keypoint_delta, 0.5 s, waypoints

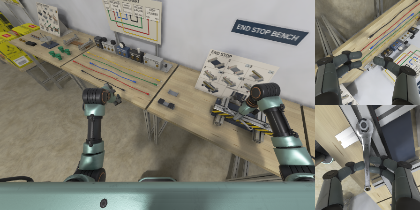R 456 600 341, 8 100 5, 82 -10 57, 7, tips 0 -14 130, 12 11 131, -12 10 131. L -251 535 465, -2 72 70, -50 -61 61, 23, tips 0 21 130, 12 -19 131, -12 -19 130. Base. Head 0 54. Camera 1572, 0 81 58, 100 0 0

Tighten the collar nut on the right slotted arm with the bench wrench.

R522472485505500501490502497t500509494i500489493m500490494 L500499499t500500500i500500500m500500500 B500500500 E499500
